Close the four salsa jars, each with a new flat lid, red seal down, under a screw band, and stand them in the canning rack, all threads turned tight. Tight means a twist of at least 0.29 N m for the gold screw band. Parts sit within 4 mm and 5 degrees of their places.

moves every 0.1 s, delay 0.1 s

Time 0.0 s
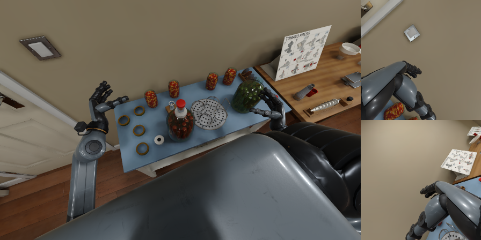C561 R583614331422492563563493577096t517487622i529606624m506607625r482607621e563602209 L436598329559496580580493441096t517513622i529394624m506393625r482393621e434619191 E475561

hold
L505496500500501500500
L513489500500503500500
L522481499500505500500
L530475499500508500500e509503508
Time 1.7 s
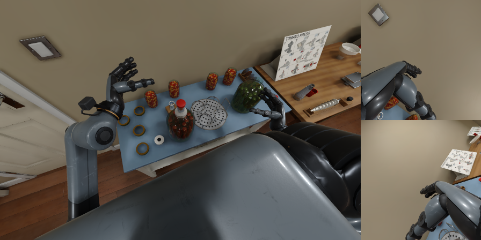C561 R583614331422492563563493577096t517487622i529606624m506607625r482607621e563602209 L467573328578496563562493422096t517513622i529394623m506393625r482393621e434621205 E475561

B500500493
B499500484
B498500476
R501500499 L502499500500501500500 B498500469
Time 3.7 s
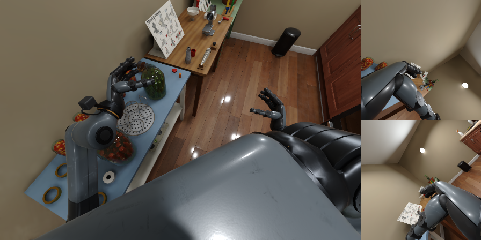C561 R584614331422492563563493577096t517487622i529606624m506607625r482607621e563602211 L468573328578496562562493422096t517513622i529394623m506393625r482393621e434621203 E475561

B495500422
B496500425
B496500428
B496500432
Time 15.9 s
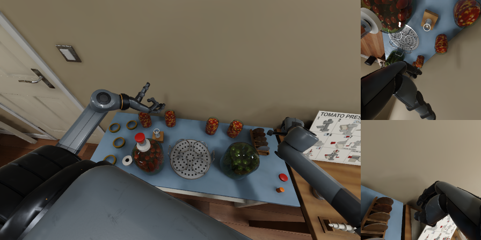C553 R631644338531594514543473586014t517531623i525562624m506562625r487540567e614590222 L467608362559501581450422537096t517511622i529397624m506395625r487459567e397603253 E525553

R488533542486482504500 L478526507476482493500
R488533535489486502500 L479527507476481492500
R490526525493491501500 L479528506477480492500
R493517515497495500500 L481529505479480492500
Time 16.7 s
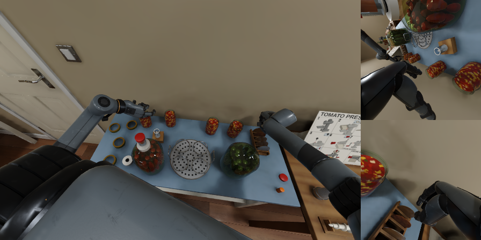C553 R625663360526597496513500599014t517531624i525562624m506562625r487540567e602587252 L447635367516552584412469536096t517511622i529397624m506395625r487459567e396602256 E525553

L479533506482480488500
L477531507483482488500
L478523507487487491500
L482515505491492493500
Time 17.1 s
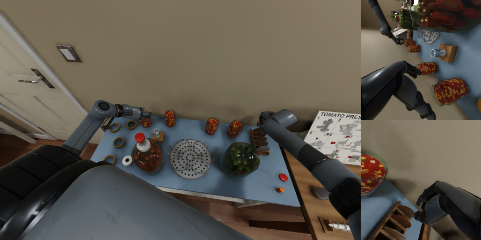C553 R625663360526597497514500599014t517531624i525562624m506562625r487540567e602587252 L436652370503573568401495510096t517511622i529397624m506395625r487459567e400605259 E525553

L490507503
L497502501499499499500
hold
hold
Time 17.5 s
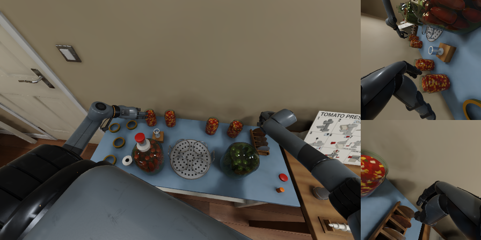C553 R625663360526597497514500599014t517531624i525562624m506562625r487540567e602587252 L432655371503577564400500505096t517511622i529397624m506395625r487459567e401606260 E525553

hold
R499509504499500500500 L503501505500506501500
R498518507498500500500 L507501510499513501500
R499521507498500500500 L508499515499519500500
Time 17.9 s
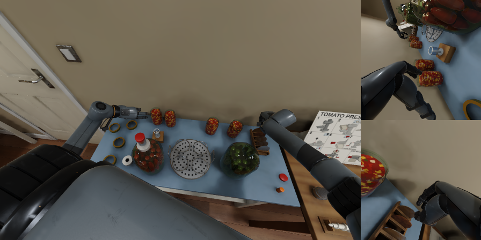C553 R625665360525597496514500599014t517531624i525562624m506562625r487540567e601588254 L433655372505577564400500508096t517511622i529397624m506395625r487459567e401606262 E525553

R501520505 L509497517500524500500
R502516502 L510497517500527500500
R503513499500500500500 L510499516499527500500
R503508498 L510500515499526501500
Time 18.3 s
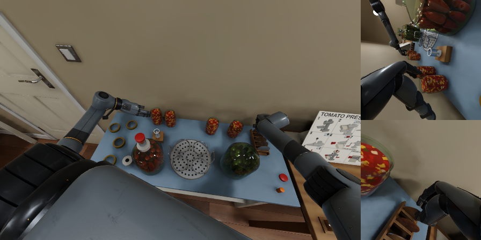C553 R625674362525597494514502599014t517531624i525562624m506562625r487540567e591590261 L438654379530577556412500547096t517511622i529397624m506395625r487459567e405601286 E525553

L509501514500523501500
L507499511501517500500
L506498507501512499500
L503498503500506500500
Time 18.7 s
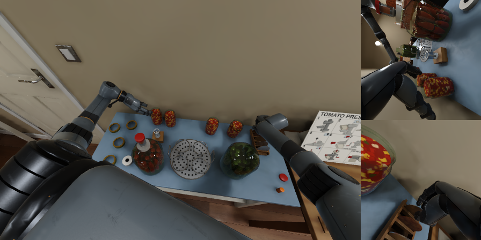C553 R625675362525597494514502599014t517531624i525562624m506562625r487540567e590591261 L442654384545577546429500570096t517511622i529397624m506395625r487459567e411597299 E525553

hold
hold
hold
L500500500500500500500
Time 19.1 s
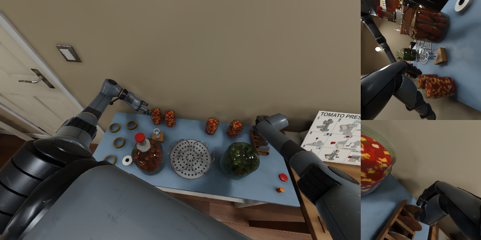C553 R625675362525597494514502599014t517531624i525562624m506562625r487540567e590591262 L443654385548577543433500574096t517511622i529397624m506395625r487459567e414595303 E525553

hold
L505504498
L514511496
L521518496
L523521498
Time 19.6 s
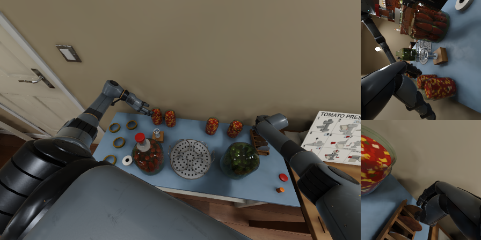C553 R625675362525597494514502599014t517531624i525562624m506562625r487540567e590591262 L446656384548577543433500574096t517511622i529397624m506395625r487459567e414596302 E525553

L521521501
L518521505
L514520508
L511518509
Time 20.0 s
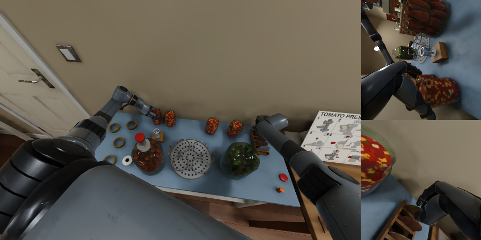C553 R625675362525597494514502599014t517531624i525562624m506562625r487540567e590591262 L455666385548577543433500574096t517511622i529397624m506395625r487459567e421599305 E525553

L507513506
L503506502
hold
hold
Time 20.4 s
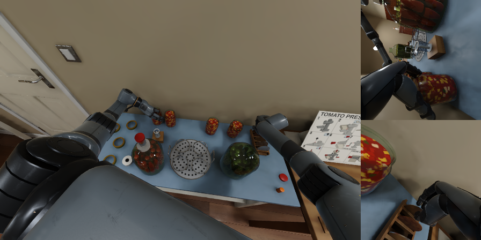C553 R625675362525597494514502599014t517531624i525562624m506562625r487540567e590591261 L458671387548577543433500574096t517511622i529397624m506395624r487459567e428597310 E525553

hold
Lt500494501i500505500m500506500
Lt500488501i499510500m500511500
Lt500487501i499510500m500512500
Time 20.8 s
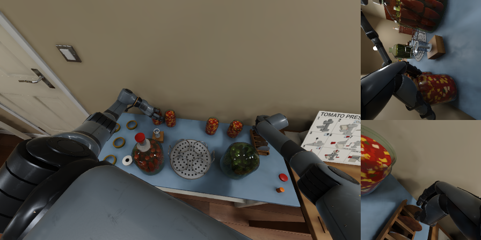C553 R625675362525597494514502599014t517531624i525562624m506562625r487540567e590591262 L458671387548577543433500574096t517510623i529399625m506397625r487459567e428598310 E525553

L501500500t500501500i499506498m500512500
Li501495499m500512500
R500500500 Lm500512500
Lt500493501i500505500m500502499
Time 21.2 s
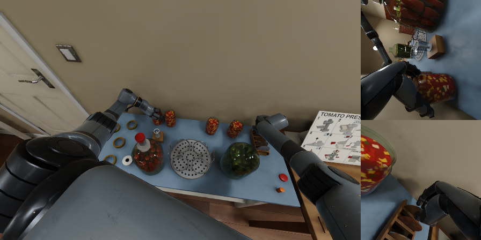C553 R625675362525597494514502599014t517531624i525562624m506562625r487540567e590591262 L458671387548577543433500574080t517506623i528407625m506412625r487459567e428597310 E525553

Lt501476503i499515501m500507499r500500497
Lt501463501i498521500m500513497
Lt502463499i499517500m500516497r500500497
L499495499t502464497i499519498m500518496r500500497
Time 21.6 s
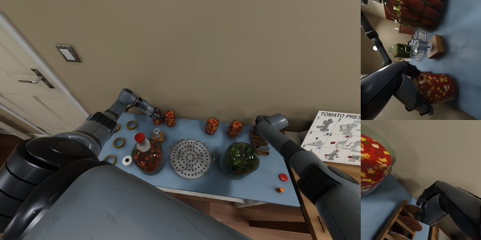C553 R625675362525597494514502599014t517531624i525562624m506562625r487540567e590591262 L458671388548577543433500574070t516499625i527411625m506414624r487459565e428597310 E525553

L499485499m500519496r500500497
L500475500r500500497
L500467499t502466497r500500497
L497460495500501500500e481501487
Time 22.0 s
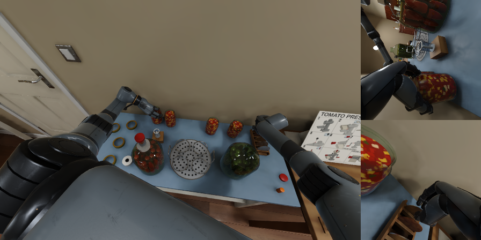C553 R625675362525597494514503599014t517531624i525562624m506562625r487540567e590591261 L458666387547577543433500574068t517498625i527412625m506415624r487459561e424598307 E525553

L494452491i499519499m500518496r500499497
L493451484
L494453475500502499500
L499457468t501465497r500499499
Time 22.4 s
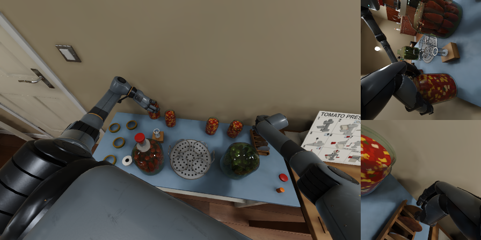C553 R625676362525597494514503599014t517531624i525562624m506562625r487540567e590591261 L456648383547577543433500574068t517498625i527412625m506415624r487459558e413598299 E525553

L507462463
L516468460500499500500
L524472460e487506470
L529477461500499499500e493507474
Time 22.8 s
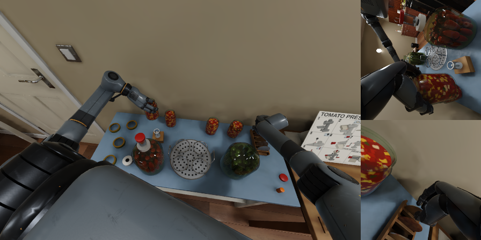C553 R625675362525597494514503599014t517531624i525562624m506562625r487540567e590591261 L459632368547577543433499575068t517498625i527412625m506415624r486458557e402598286 E525553

L533481462500498499500
L535484463500498499500
L536486464500499499500
L538488464500499499500
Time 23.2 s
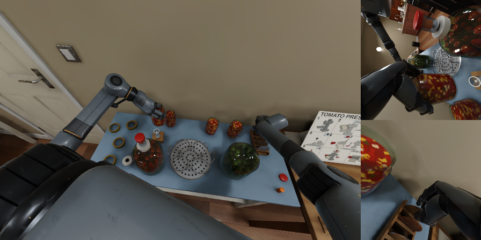C553 R625676362525597494514503599014t517531624i525562624m506562625r487540567e590591262 L475624350546577544431499572068t517498625i527412625m506415624r486458557e399601274 E525553

L539491465500498499500e503508489
L540494464e506509491
L540496464500499499500
L540498465
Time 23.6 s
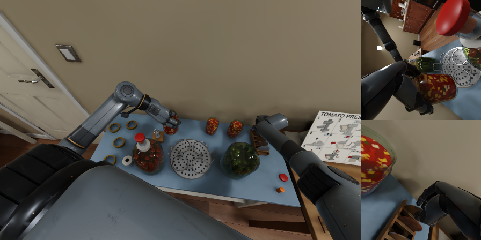C553 R625676362525597494514503599014t517531624i525562624m506562625r487540567e590591262 L492621334545577546429500571068t517498625i527412625m506415624r486458557e401604270 E525553

L540501466500499500500
L540503466t500465497
L539506466e515513501
L538509465
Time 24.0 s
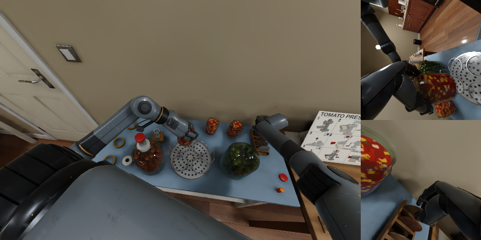C553 R625676362525597494514503599014t517531624i525562624m506562625r487540567e590591262 L507623321544577547428499569068t517498625i527412625m506415624r486458557e403606271 E525553

L537511466
L536515466
L535519466500502499500
L533524466
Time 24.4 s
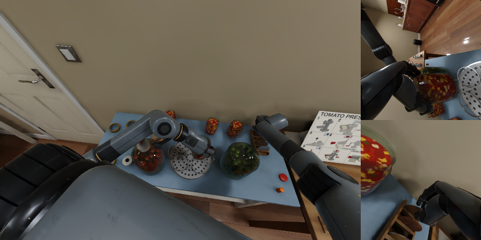C553 R625676362525597494514502599014t517531624i525562624m506562625r487540567e590591262 L524629307544577547428499569068t516498624i527412625m506415624r486458557e411612271 E525553

L530528468500502500500
L526533469500503500500
L523536472500504500500
L518540476
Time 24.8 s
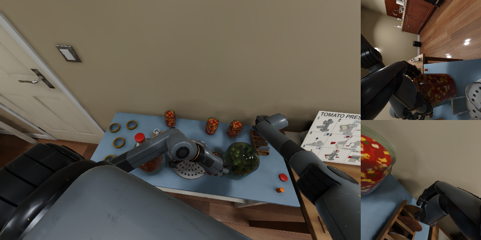C553 R625676362525597494514502599014t517531624i525562624m506562625r487540567e589591262 L537641293546577545430500571068t516498624i527412625m506415624r486458557e419618266 E525553

L513544480500503500500
L508542485
L504534492500502500500
L501526496
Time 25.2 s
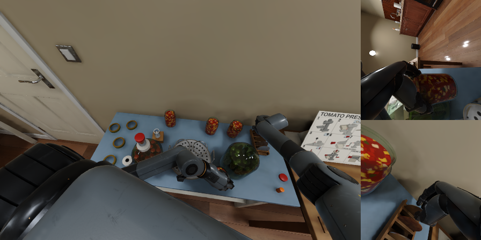C553 R625676362525597494514502599014t517531624i525562624m506562625r487540567e589591262 L544660285547577544432500573068t516498624i527412625m506415624r486458557e423620262 E525553

L500518498
L499514498
L499513499
L499509500
